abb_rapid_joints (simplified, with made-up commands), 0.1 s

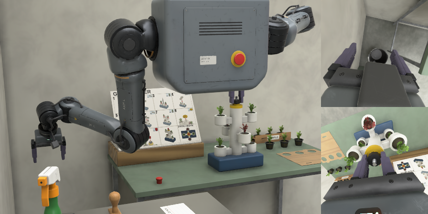R joints 109 57 -118 100 -77 8 137, 481 -370 309, 0 -1 -100, 10 100 -1, 34. L joints 15 -10 38 104 58 -88 -97, 447 459 151, 43 0 -90, 0 -100 0, 94. Torso joints 558. Base. Camera -1157 541 624, 93 -31 -18, -32 -95 -2
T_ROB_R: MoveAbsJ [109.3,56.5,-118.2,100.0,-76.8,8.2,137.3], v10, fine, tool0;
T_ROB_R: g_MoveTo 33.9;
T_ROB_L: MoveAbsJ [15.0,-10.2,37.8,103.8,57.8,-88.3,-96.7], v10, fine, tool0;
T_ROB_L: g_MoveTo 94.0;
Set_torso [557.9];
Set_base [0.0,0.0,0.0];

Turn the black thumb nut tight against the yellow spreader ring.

T_ROB_R: MoveAbsJ [109.2,56.7,-118.1,99.8,-76.6,8.6,136.7], v10, fine, tool0;
T_ROB_R: g_MoveTo 43.9;
Set_base [0.1,0.0,0.0];
